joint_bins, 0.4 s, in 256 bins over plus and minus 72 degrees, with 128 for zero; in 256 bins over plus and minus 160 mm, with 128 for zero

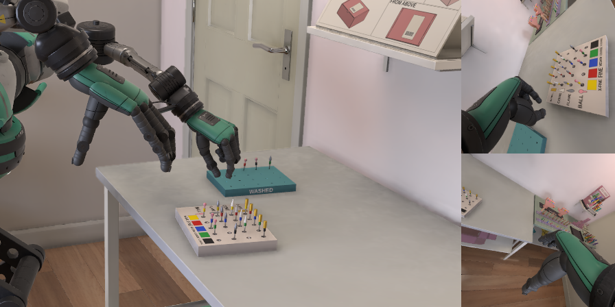R joints 69 130 -32 123 120 -65 9, 370 -418 293, 0 0 -100, 100 0 0, 96, tips 15 -12 123, 21 106 124, 4 106 125, -13 107 122, -28 104 102. L joints 112 60 -102 123 54 -51 38, 546 132 90, 23 10 -97, -81 58 -13, 5, tips 15 -32 124, 16 -61 125, 7 -44 74, -10 -40 66, -22 -39 59. Torso joints 159. Camera 438 -1421 614, 8 95 -30, 100 -7 4

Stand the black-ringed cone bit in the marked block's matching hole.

128 128 128 128 128 128 128 255 128 128 128 128 128 128 128 128 128 128 128 128 128 128 128 129 150 127 120 152 142 86 15 128 128 128 128 128 128 128 128 128 128 128 128 128 128 128 129
